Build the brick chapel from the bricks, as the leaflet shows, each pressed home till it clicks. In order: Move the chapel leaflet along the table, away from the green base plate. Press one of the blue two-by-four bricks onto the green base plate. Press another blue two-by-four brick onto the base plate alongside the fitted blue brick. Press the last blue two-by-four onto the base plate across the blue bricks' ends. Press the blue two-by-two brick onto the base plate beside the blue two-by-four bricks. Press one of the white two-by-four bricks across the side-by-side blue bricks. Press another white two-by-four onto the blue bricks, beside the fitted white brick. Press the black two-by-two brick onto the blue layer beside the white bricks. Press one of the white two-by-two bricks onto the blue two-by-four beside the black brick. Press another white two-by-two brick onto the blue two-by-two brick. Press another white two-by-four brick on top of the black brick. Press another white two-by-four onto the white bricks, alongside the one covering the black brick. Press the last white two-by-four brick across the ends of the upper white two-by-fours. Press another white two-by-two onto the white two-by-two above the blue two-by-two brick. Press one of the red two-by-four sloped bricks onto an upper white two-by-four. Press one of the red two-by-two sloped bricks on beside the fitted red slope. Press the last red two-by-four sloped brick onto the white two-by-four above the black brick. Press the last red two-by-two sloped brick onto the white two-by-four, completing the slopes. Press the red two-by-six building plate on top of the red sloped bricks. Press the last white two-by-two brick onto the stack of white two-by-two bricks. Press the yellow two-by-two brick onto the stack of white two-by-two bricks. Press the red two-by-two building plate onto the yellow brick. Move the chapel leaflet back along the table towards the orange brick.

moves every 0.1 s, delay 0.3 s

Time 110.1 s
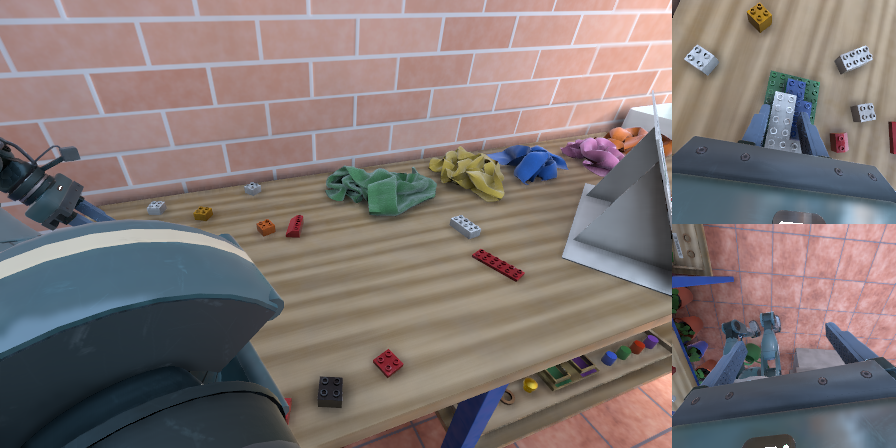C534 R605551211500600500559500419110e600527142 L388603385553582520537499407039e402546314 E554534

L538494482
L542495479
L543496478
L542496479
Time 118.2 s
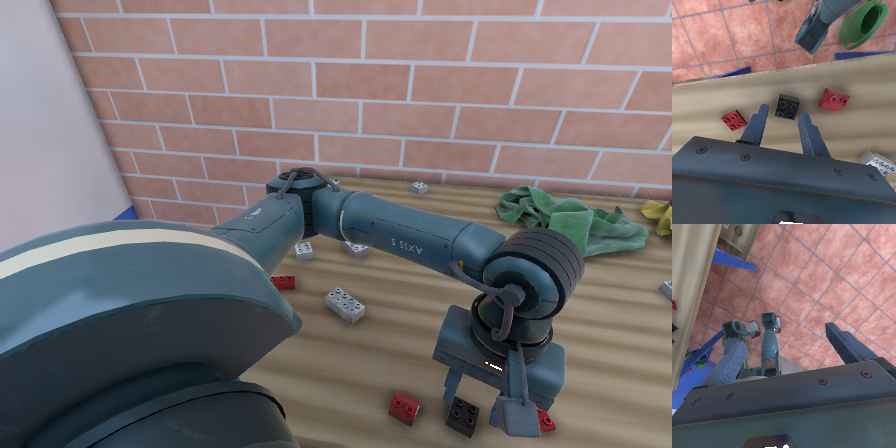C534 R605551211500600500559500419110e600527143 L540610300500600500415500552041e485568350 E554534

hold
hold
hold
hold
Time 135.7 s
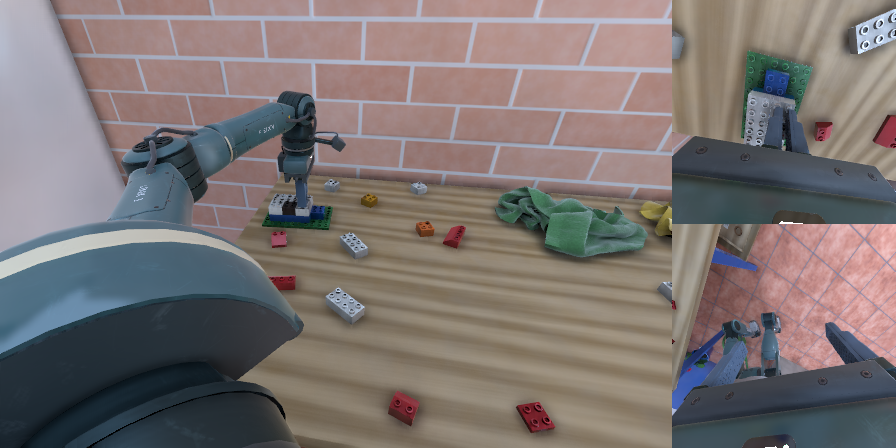C534 R605551211500600500559500419110e600527143 L482605415500600501490501401007e444554350 E554534

L500501500
hold
hold
hold
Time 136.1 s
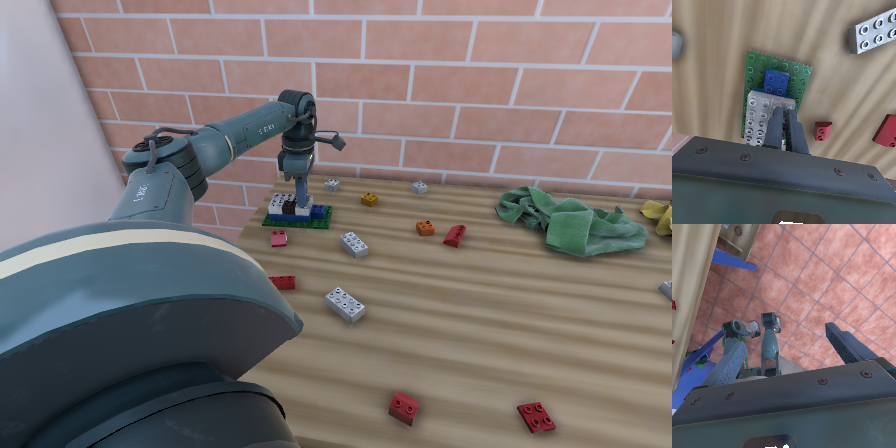C534 R605551211500600500559500419110e600527143 L482605414500600500490500401007e444554349 E554534

L499493490500501498500
L498486478500502497540
L495488465500502495540
L495496456500502494540
L494500451499502494500
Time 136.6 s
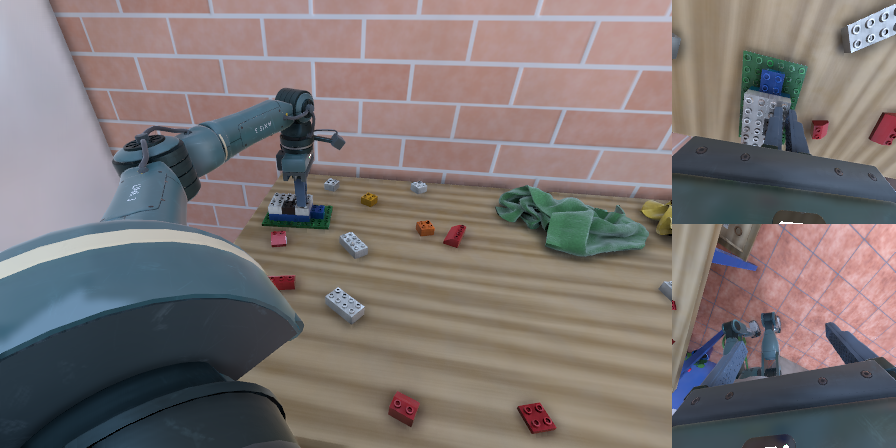C534 R605551211500600500559500419110e600527142 L481603411501600500489500401007e442554348 E554534

L494501449498502494500
L494501449498502494500
L494502450498502494500
L494502450499502494500
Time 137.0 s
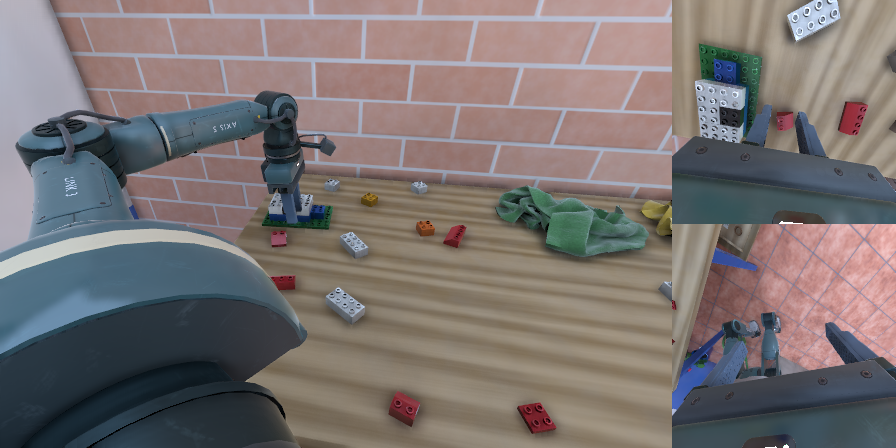C534 R605551211500600500559500419110e600527143 L478601389510599499485500401043e420543336 E554534

L494501450499503494500e475486465
L494501449498503493500e477490464
L494501450498502493500
L494501450498502494500
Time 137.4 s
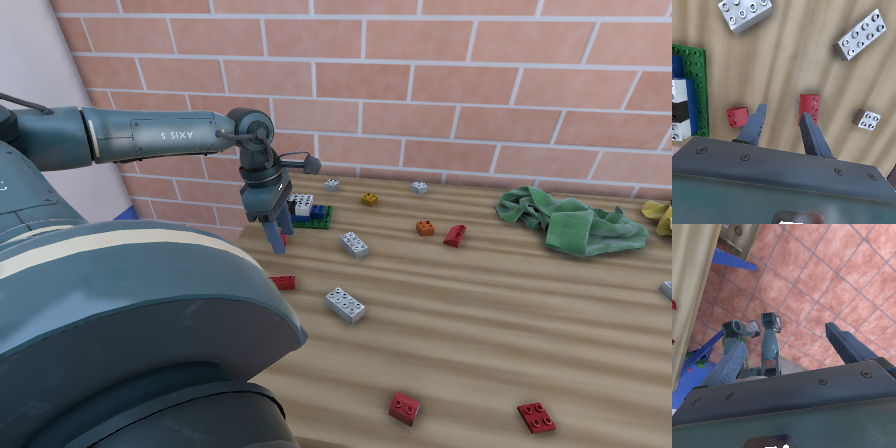C534 R605551211500600500559500419110e600527142 L476602369518598497483501402047e411536325 E554534

L494502451498503495500
L494503454498502495500
L494505459499502495500
L496509473499502496500
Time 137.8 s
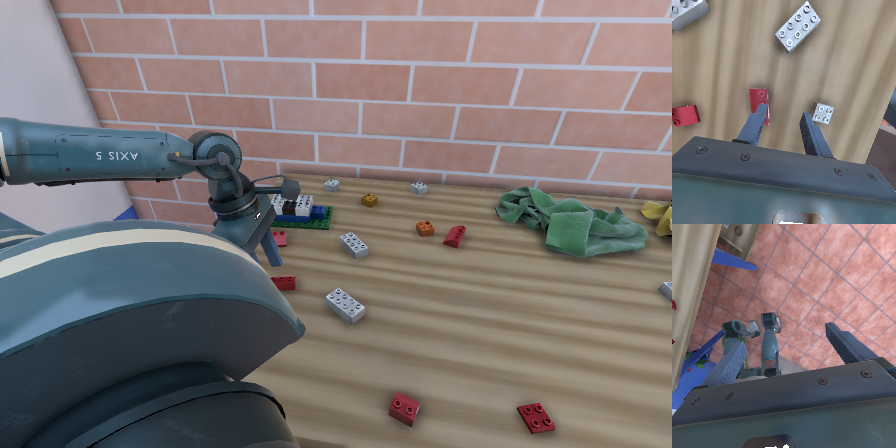C534 R605551211500600500559500419110e600527142 L473603347527596494479500402047e402531308 E554534

L498511487e497504491
L499508496
hold
hold
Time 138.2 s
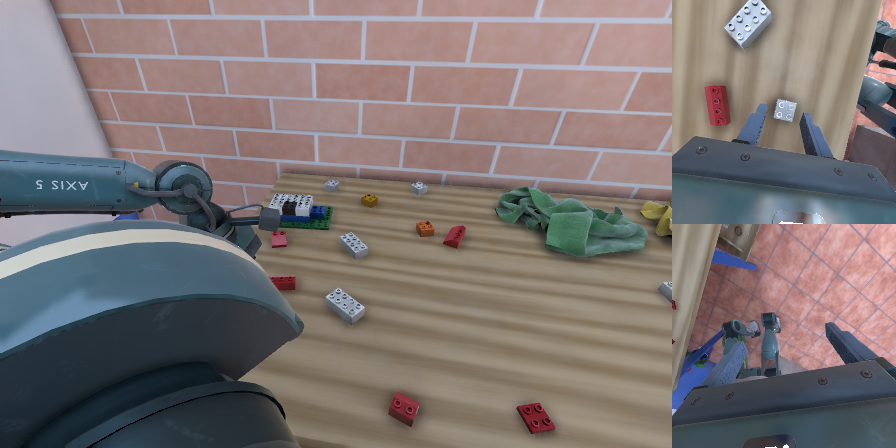C534 R605551211500600500559500419110e600527143 L471606333533594492477500403047e397529294 E554534

L500500500
L500502500
L501509500500501499500
L501517500
L500519500
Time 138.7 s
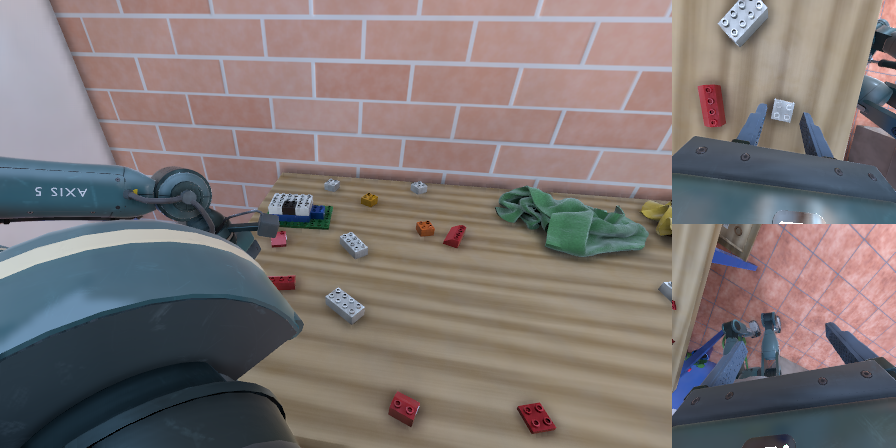C534 R605551211500600500559500419110e600527142 L471607332533594492476500403047e397529293 E554534

L500516500
L500508500
hold
L500500500
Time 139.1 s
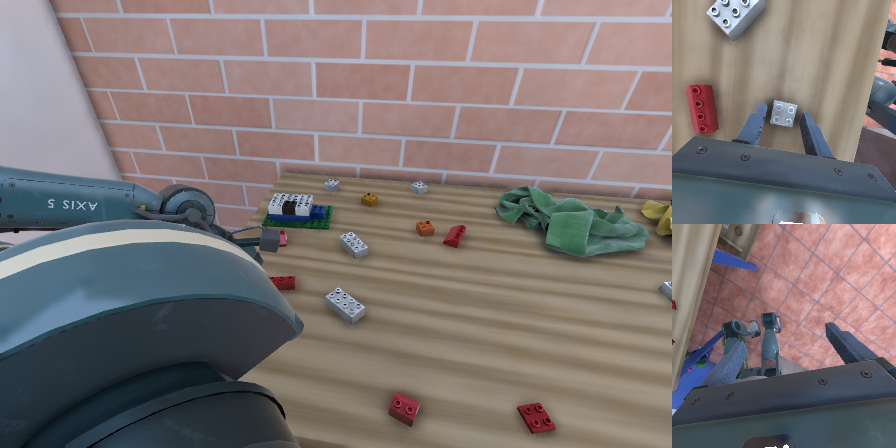C534 R605551211500600500559500419110e600527142 L471613332534594491476500403047e398530296 E554534

L500500500500500500460
L500500500500500500460
L500500500500500500460
L500500500500500500465
hold
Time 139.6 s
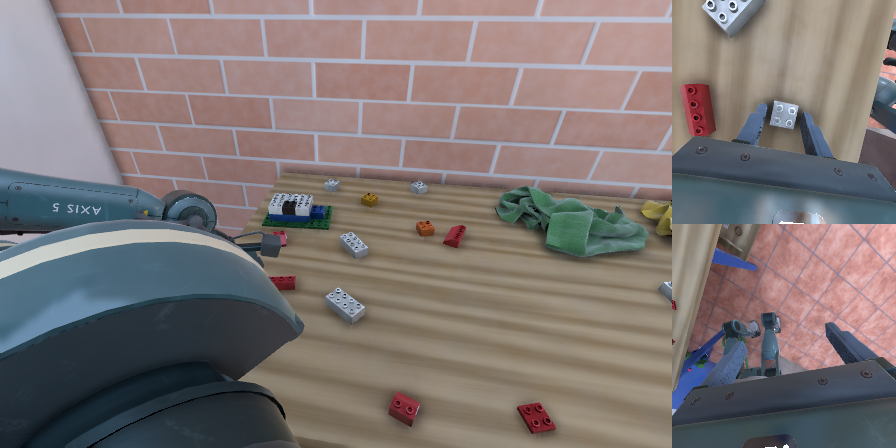C534 R605551211500600500559500419110e600527142 L472615332534594492476500403039e398530297 E554534

hold
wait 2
L502486508
L505474518500499500500
L508476532500498500500
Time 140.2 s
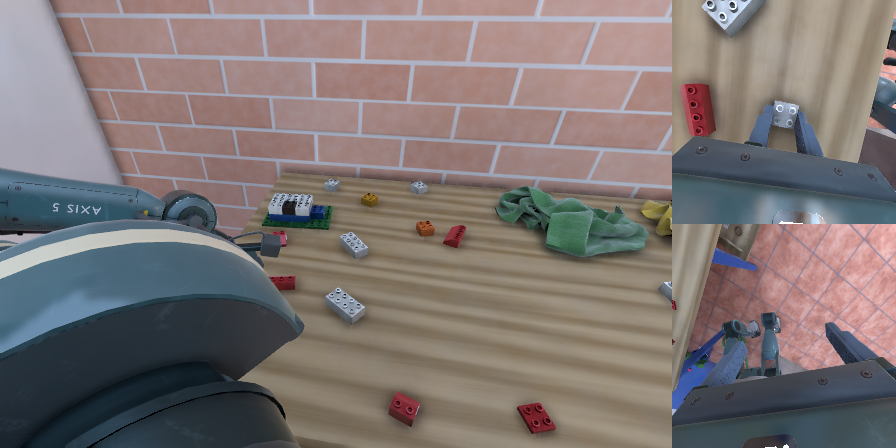C534 R605551211500600500559500419110e600527142 L471615332534594492476500403030e398530297 E554534

L510483545500498500500e508511531
L511489552500497500500e512514537
L512492553500497500500
L512493553500497500500
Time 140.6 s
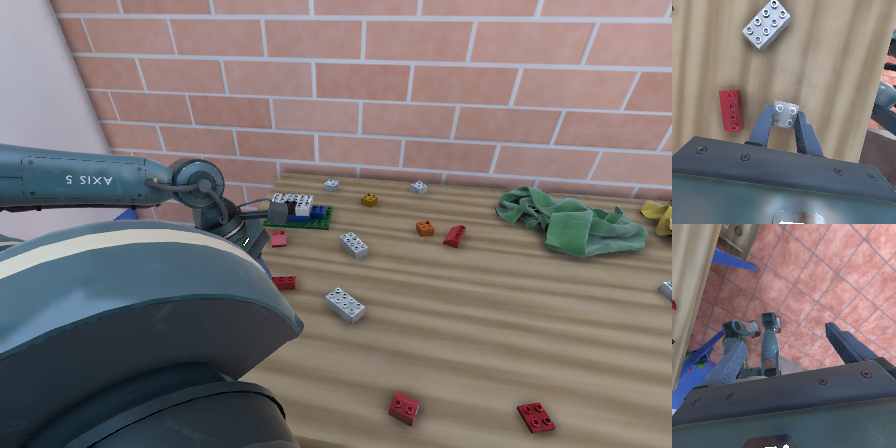C534 R605551211500600500559500419110e600527143 L474605345533594492478500403030e400533304 E554534

L512492553
L511493553501498500500
L511493552501497500500
L511493552501497500500
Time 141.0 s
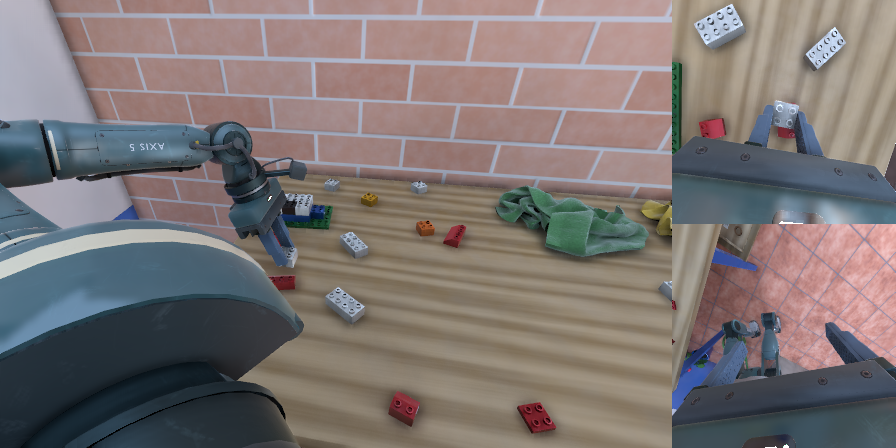C534 R605551211500600500559500419110e600527143 L479602366534594493481499402030e405536317 E554534

L511493553501497500500
L511493554
L511494553500498500500
L511498550500497501500
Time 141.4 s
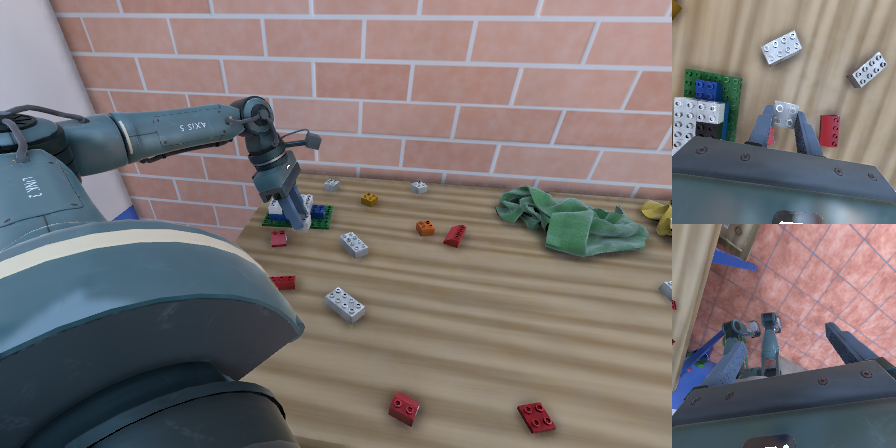C534 R605551211500600500559500419110e600527143 L484599389534594494485499401030e416542332 E554534

L509502544501497501500
L506509530
L502513515
L500509506
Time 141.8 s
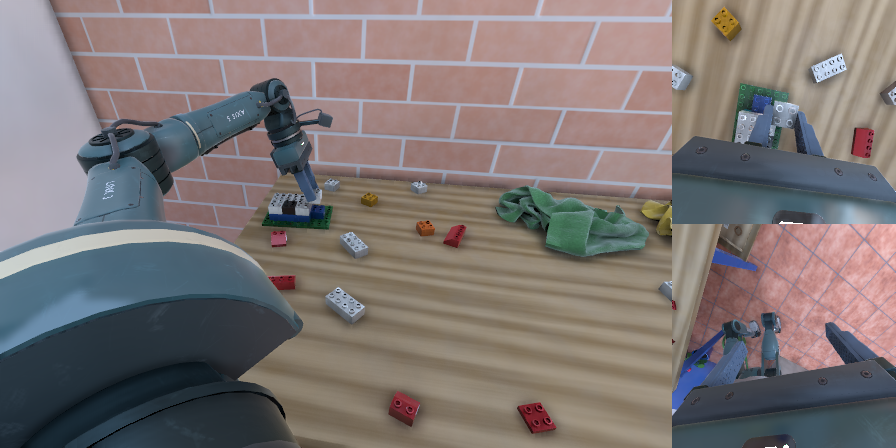C534 R605551211500600500559500419110e600527142 L489597411534594495488498401030e434550345 E554534

hold
hold
hold
L499502502500499500500
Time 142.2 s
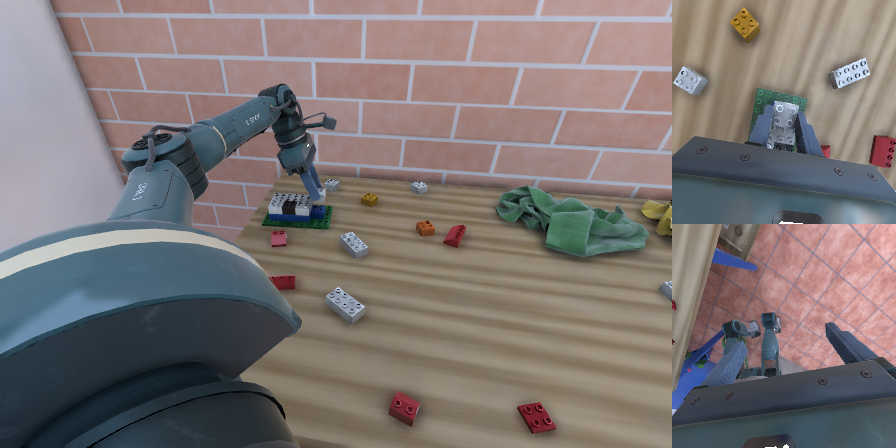C534 R605551211500600500559500419110e600527142 L490600417534594496489500401030e444553349 E554534

L499505503e502498501
L499509502
L499510501
L498511500
L498509500
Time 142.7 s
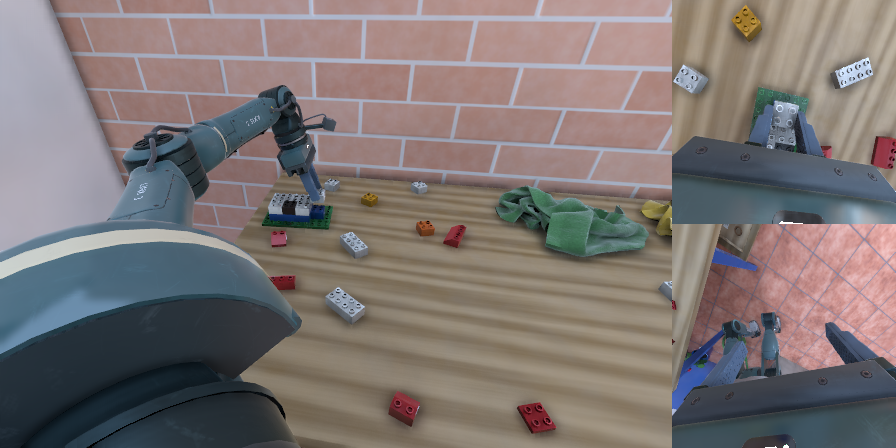C534 R605551211500600500559500419110e600527142 L490602418534594496490500400030e444553350 E554534

L499506500
L500504500
L500504500
L500504500500500501500
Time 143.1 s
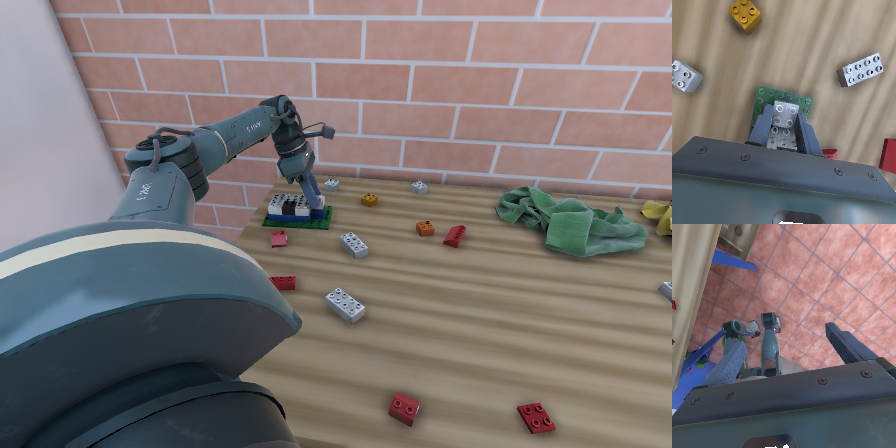C534 R605551211500600500559500419110e600527142 L490606418534594496490500401030e444554349 E554534

L500505500
L501509500500500501500
L501513500500500501500
L501514500500500502500
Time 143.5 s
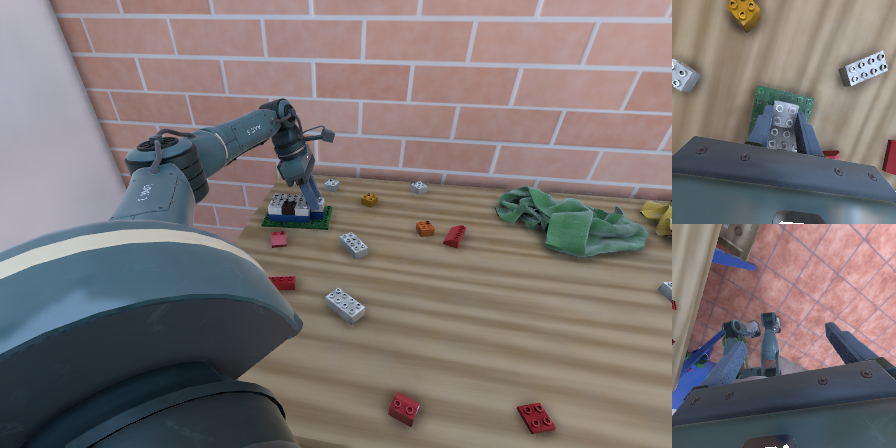C534 R605551211500600500559500419110e600527143 L490608418534594496490500400030e445555350 E554534

L501515500
L501514500
L500509500
L500503500499500501500
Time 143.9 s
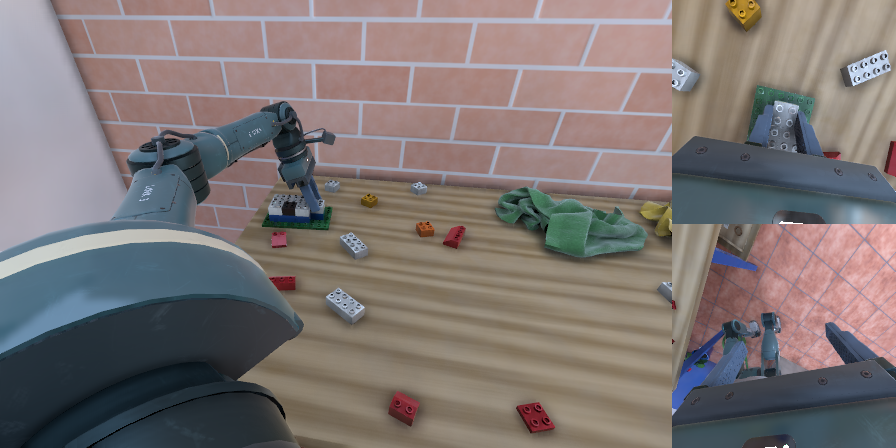C534 R605551211500600500559500419110e600527143 L490608419534594497490500400030e445555350 E554534

L500502500
hold
L500502500500500500500
hold
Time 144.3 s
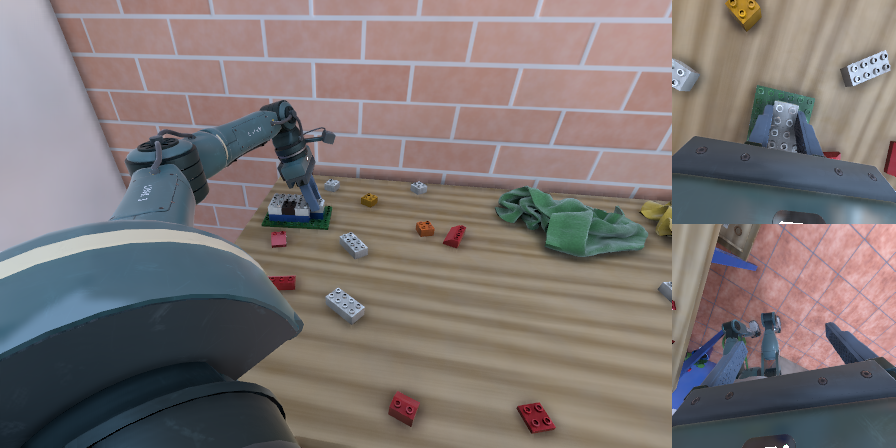C534 R605551211500600500559500419110e600527142 L490608418534594497490500400030e444555350 E554534

hold
L500502500500500500510
L500502500500500501509
hold
hold
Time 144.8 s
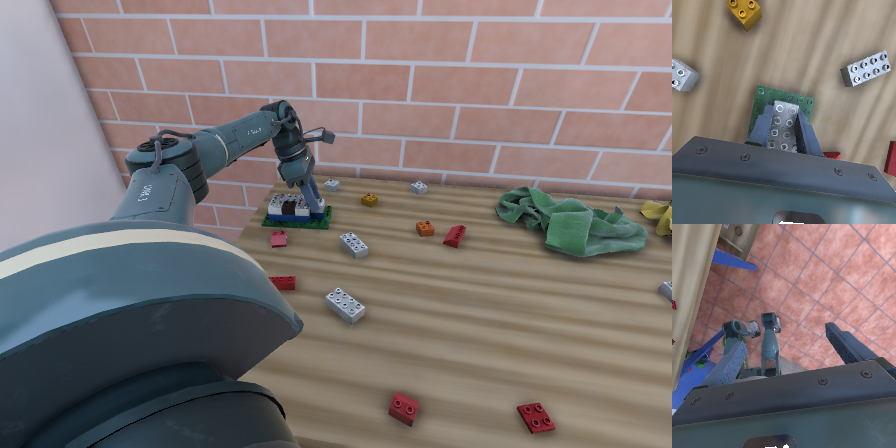C534 R605551211500600500559500419110e600527143 L490609418534594497490500400036e444555349 E554534

L500497499
L500485498500502500500
L501473495500504501508
L504471481500507503500
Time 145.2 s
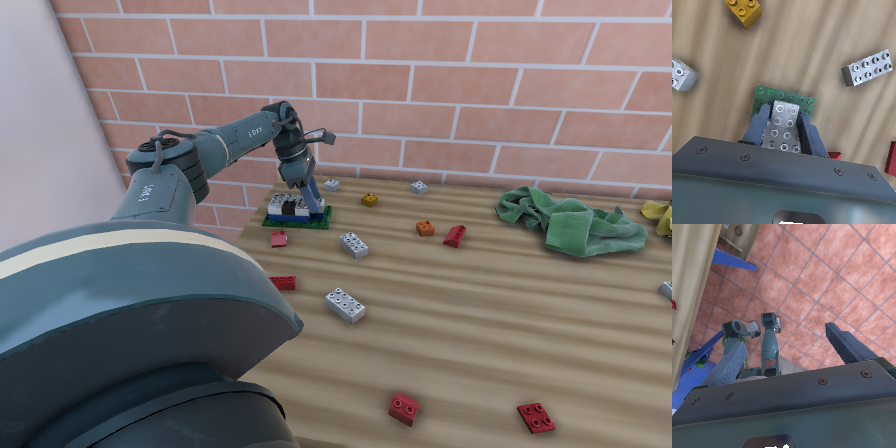C534 R605551211500600500559500419110e600527142 L490609418533594497490500400039e444555350 E554534

L507477465501511505500
L509487456501512506500
L510497452501512506500
L511503450501513506500
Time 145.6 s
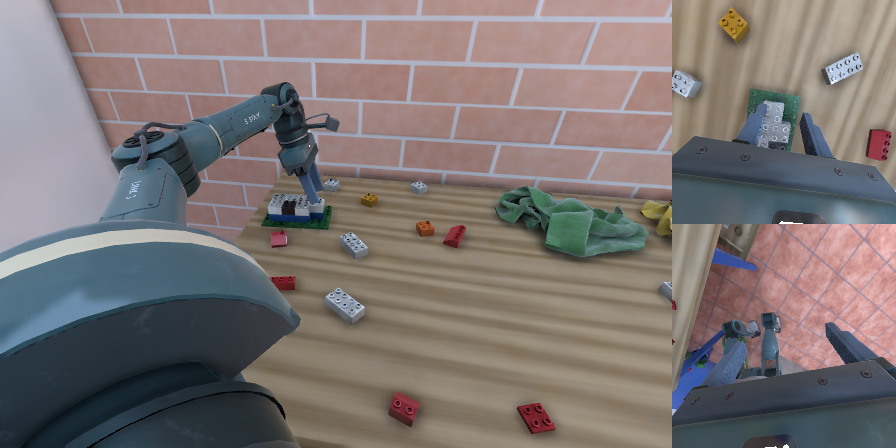C534 R605551211500600500559500419110e600527142 L491597410528596494480500402047e439551347 E554534

L511505450502513506500
L510506451502512506500
L510506450501513505500
L511506451502513505500
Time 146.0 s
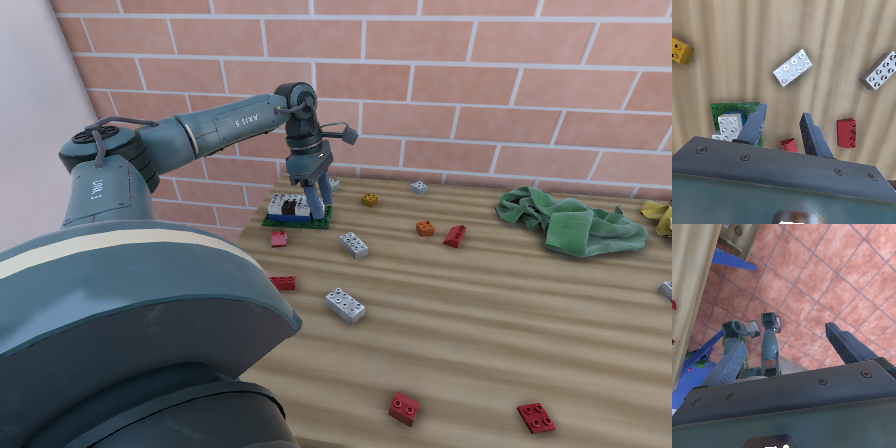C534 R605551211500600500559500419110e600527142 L495597391519598493464501407047e431549343 E554534

L511506451502512505500
L511505451502512505500
L511506453503513505500
L510510456503512504500
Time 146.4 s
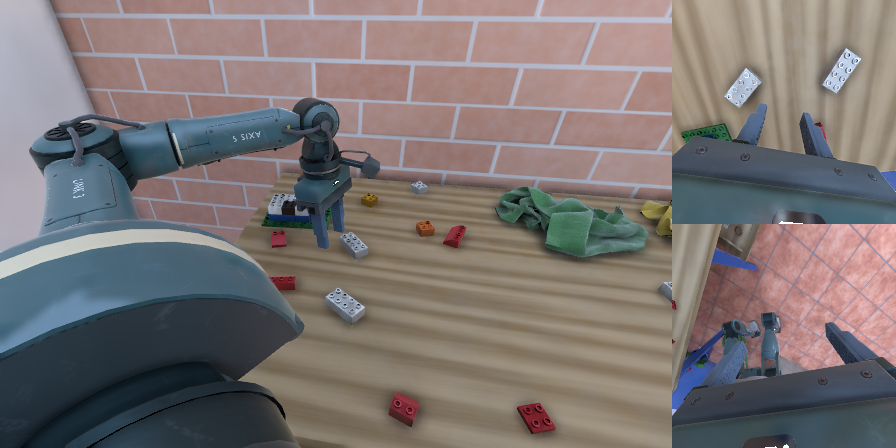C534 R605551211500600500559500419110e600527142 L500600367509599495446500416047e426547340 E554534

L508513463502510504500
L505515476502507503500
L503515489501505502500
L501510497
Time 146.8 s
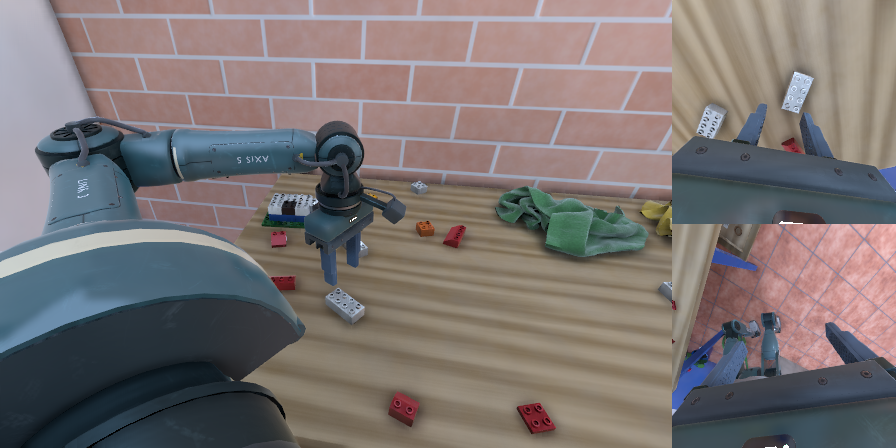C534 R605551211500600500559500419110e600527143 L504604348502600499432500427047e428548342 E554534

hold
hold
hold
L499508500
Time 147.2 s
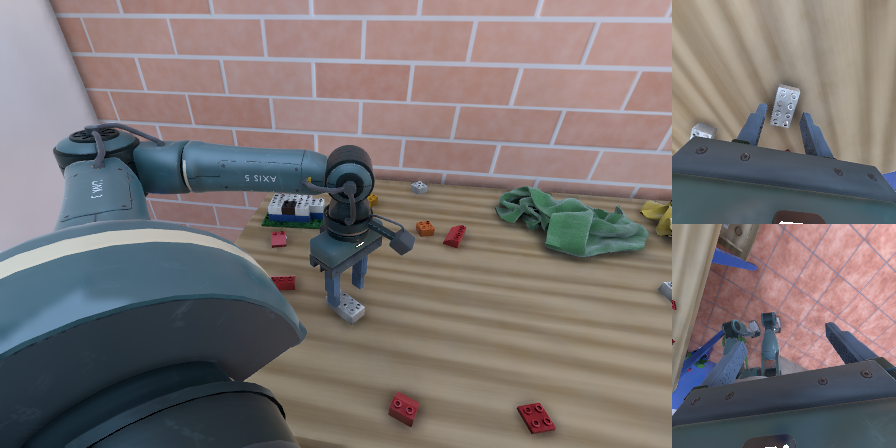C534 R605551211500600500559500419110e600527142 L504608345500600500428500430047e429549342 E554534

L499517501501501500500
L499518501
L499514500
L499508500
hold
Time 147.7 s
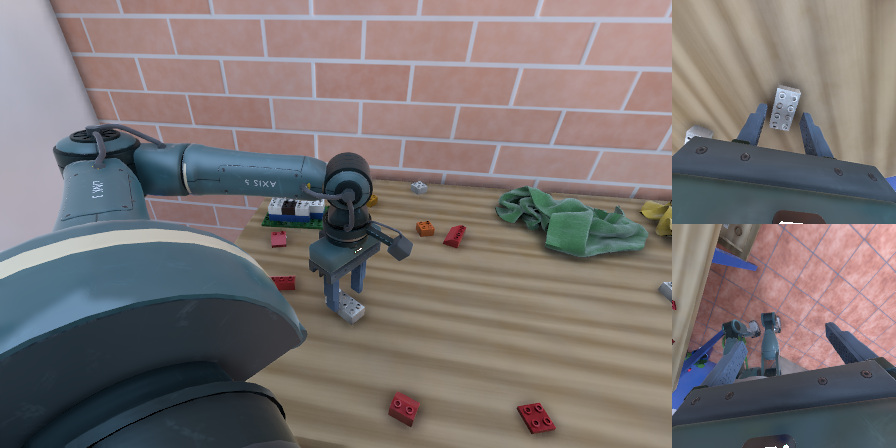C534 R605551211500600500559500419110e600527142 L504611346500600500428500430047e429549342 E554534

L500500500
L500500500500500500460
L500500500500500500460
L500500500500500500460
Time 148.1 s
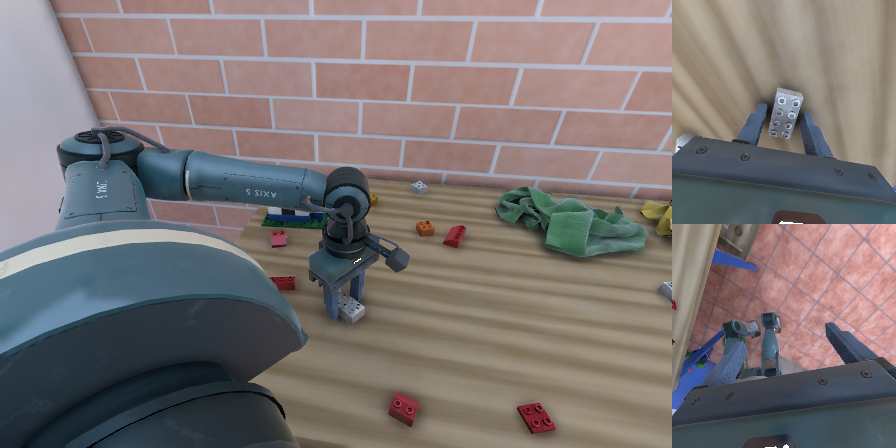C534 R605551211500600500559500419110e600527142 L504615346500600500428500431047e429550343 E554534

L500500500500500500467
hold
hold
hold
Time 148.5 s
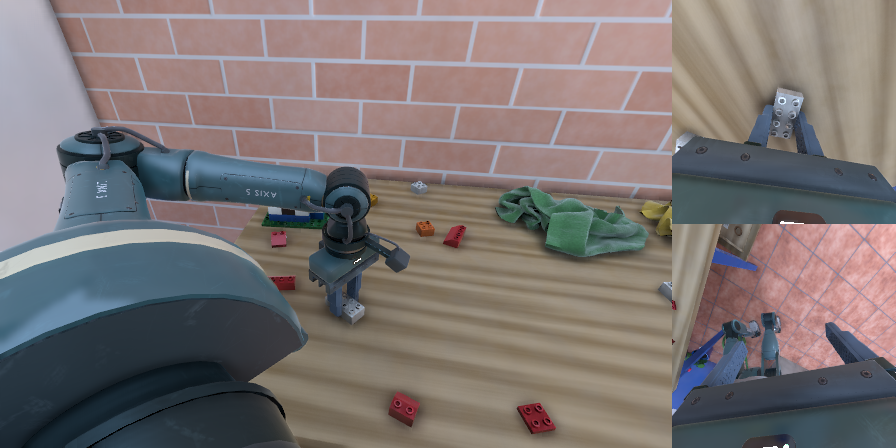C534 R605551211500600500559500419110e600527142 L504615346500600500428500431030e429550343 E554534

hold
L496489509500497500500
L490479521500493500500
L483481534499489499500
L478488544500487500500
L475491548500486500500
L475491548500486500500e495499497
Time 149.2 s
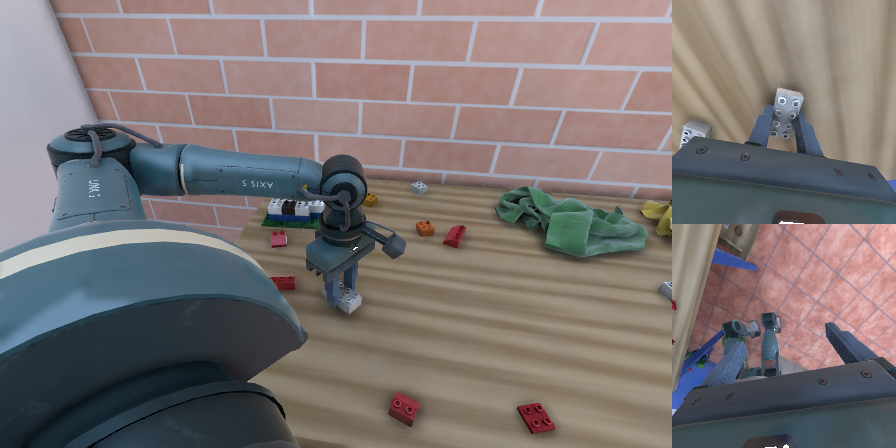C534 R605551211500600500559500419110e600527142 L502611350500600500431500427030e427548341 E554534

L475490549501487500500e498502500
L476491549501487500500
L476492549500486500500
L476492548500486500500
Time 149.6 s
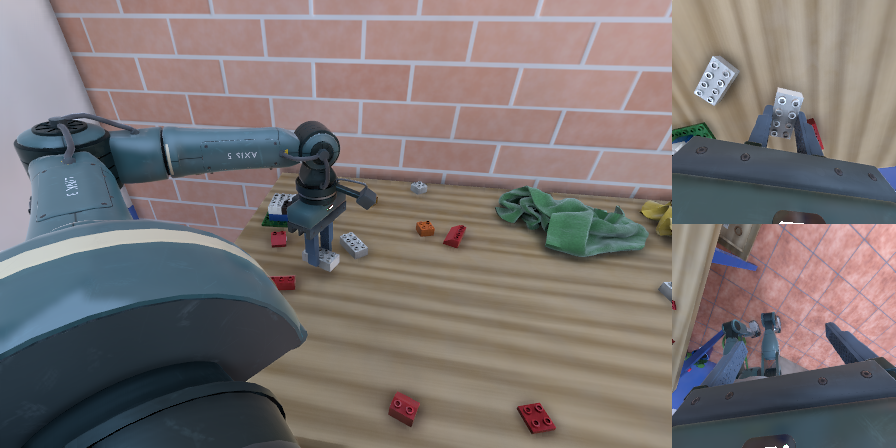C534 R605551211500600500559500419110e600527143 L491605373501600499450500413030e424546338 E554534

L475491548501487501500
L476491548501487501500
L477493547501487500500
L480496542501488500500
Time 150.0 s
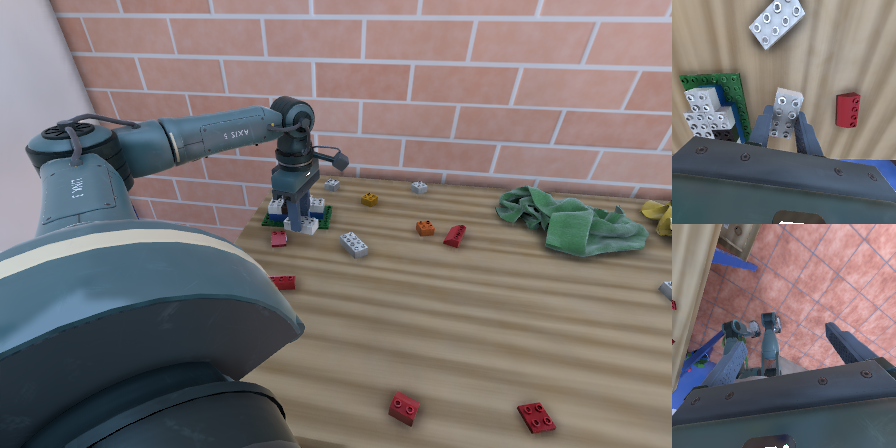C534 R605551211500600500559500419110e600527142 L480601394501600499469500405030e428548341 E554534

L486503529501491501500
L493509516500495501500
L497507508
hold
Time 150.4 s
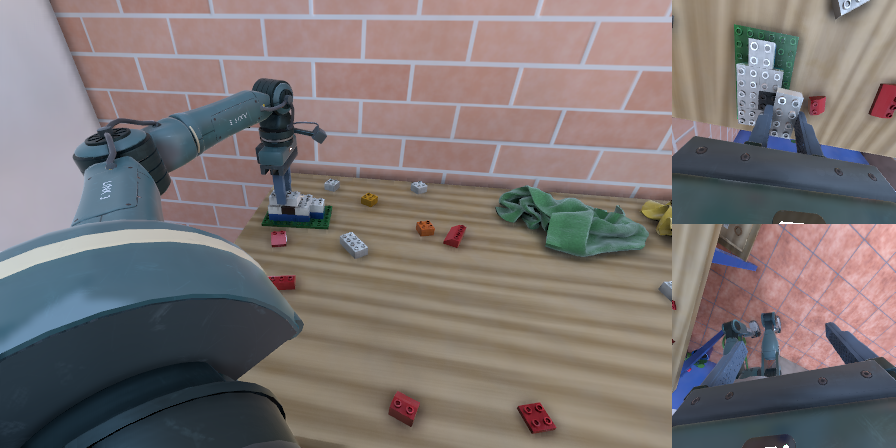C534 R605551211500600500559500419110e600527142 L471599411501600500485500401030e435551346 E554534

L501500500501500500500
hold
hold
L500502500500500501500
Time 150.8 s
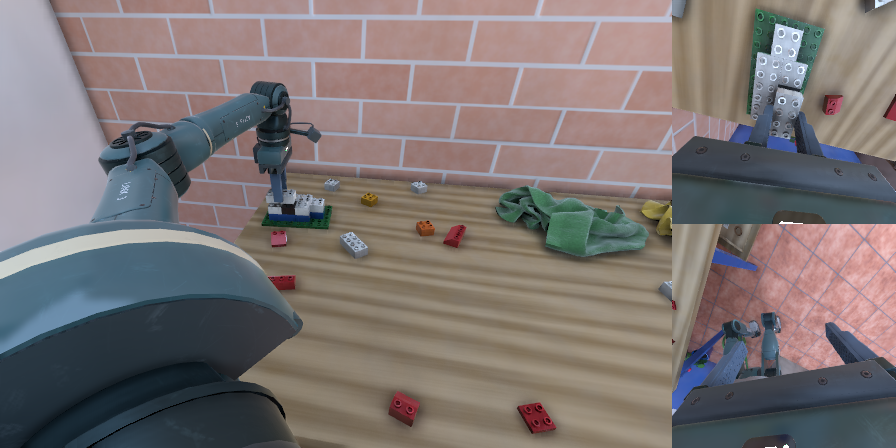C534 R605551211500600500559500419110e600527142 L469601416500600500490500401030e439552347 E554534

L500504500
L500504500
L500503500
L500503500
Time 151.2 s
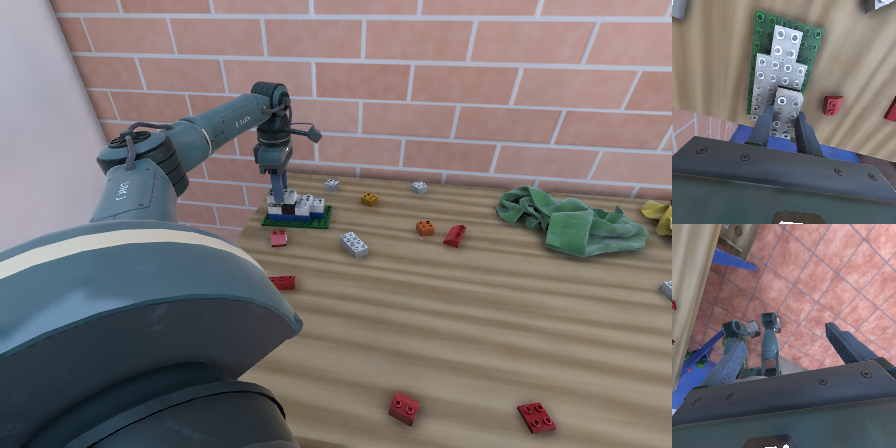C534 R605551211500600500559500419110e600527143 L469602416500600500490500401030e439552347 E554534

L500504500
L500506500
L500510500
L500515500e500499501
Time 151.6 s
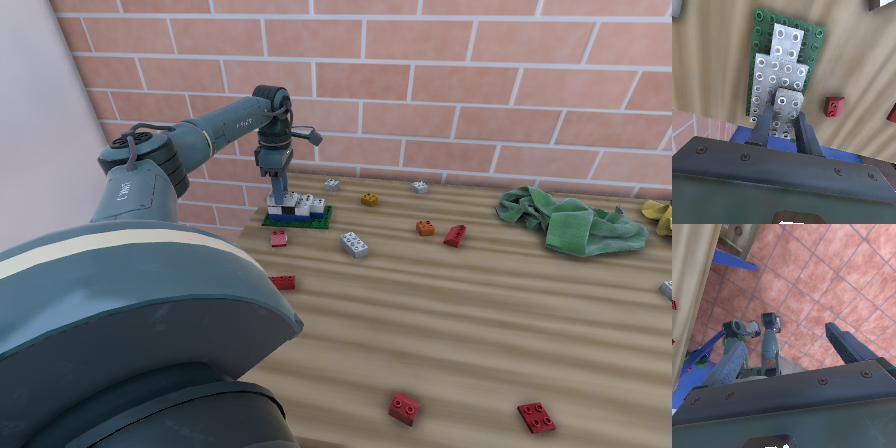C534 R605551211500600500559500419110e600527143 L469603416500600500490500401030e439552347 E554534

L499518500499499501500
L499518500
L500517500
L500510500
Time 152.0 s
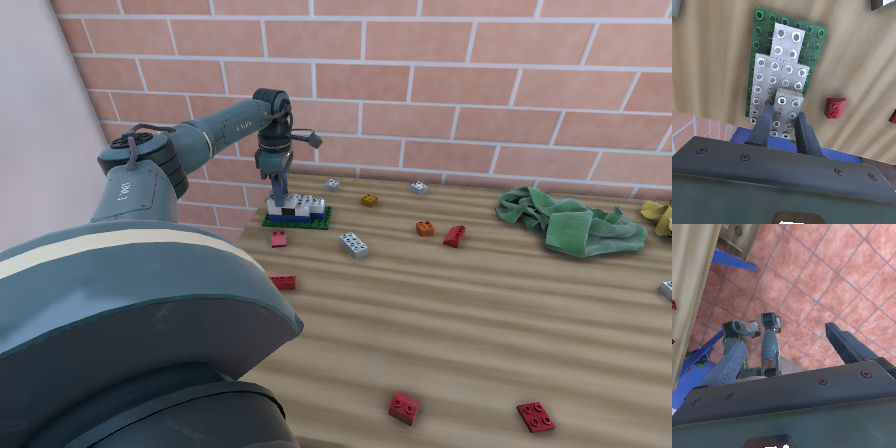C534 R605552211500600500559500419110e600527143 L469604417500600501490501401030e439552348 E554534

L500504500
L500502500
hold
hold
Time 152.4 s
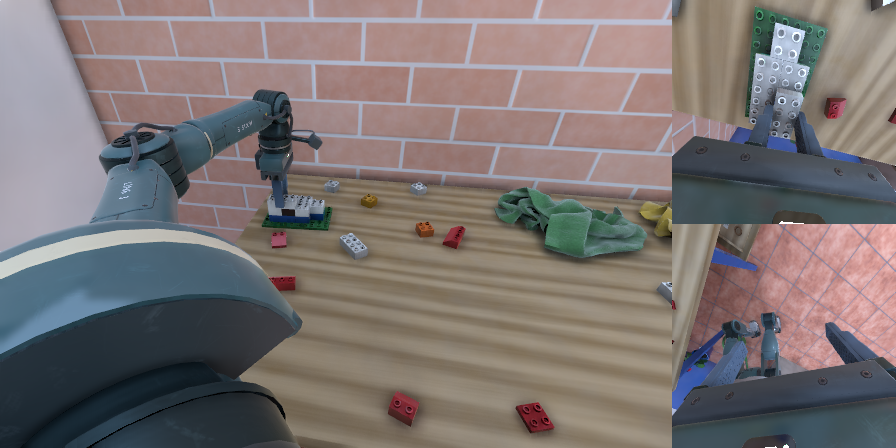C534 R605552211500600500559500419110e600527143 L469604416500600500490500400030e439552348 E554534

hold
L499502500500500501510
L499502500500500501509
hold
hold
